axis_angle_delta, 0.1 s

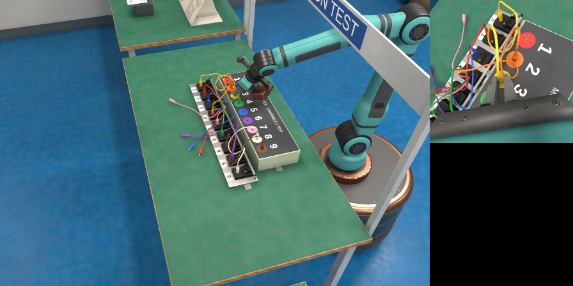R 611 -123 895, 41 -34 -85, -64 -77 0, 12. Base. Camera 925 1175 1962, -11 -68 -72, -99 17 0

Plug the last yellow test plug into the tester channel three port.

position: -0.1 0.0 0.2; gripper: 2.4
base: 0.0 0.0 0.0
